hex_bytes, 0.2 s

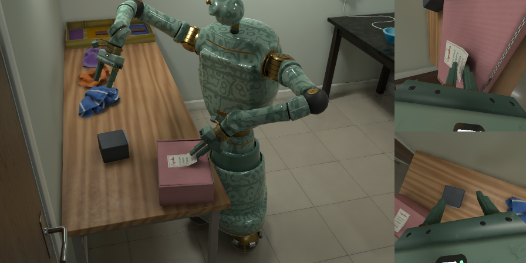R -373 775 1511, -34 86 -38, -75 -1 67, 74. L 2 966 1281, -73 67 -9, 67 74 7, 15. Base. Camera 1083, 1 56 83, 100 -1 0

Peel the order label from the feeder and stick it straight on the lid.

80080080080080080053C8038077F8800800800C91800800800
